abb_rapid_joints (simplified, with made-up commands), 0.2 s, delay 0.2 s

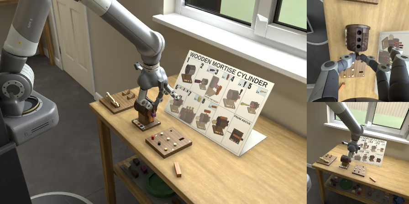R joints 34 19 -10 113 3 55 -57, 451 -304 929, 15 9 -99, 97 -23 12, 9, tips 0 -17 175, 30 95 177, 0 15 178, -30 103 173. Torso joints 694. Camera -364 -1014 1597, 64 56 -52, 66 -75 0
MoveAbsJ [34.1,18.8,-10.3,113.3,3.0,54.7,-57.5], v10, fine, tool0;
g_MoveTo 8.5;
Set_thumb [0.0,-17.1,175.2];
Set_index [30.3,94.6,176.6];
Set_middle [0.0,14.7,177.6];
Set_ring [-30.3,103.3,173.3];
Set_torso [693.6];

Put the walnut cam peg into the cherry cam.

MoveAbsJ [34.0,18.4,-10.4,113.0,2.6,55.4,-57.5], v20, fine, tool0;
g_MoveTo 11.9;
Set_thumb [0.0,-19.2,175.3];
Set_index [30.3,94.5,176.7];
Set_middle [0.0,15.2,178.2];
Set_ring [-30.3,99.2,175.1];
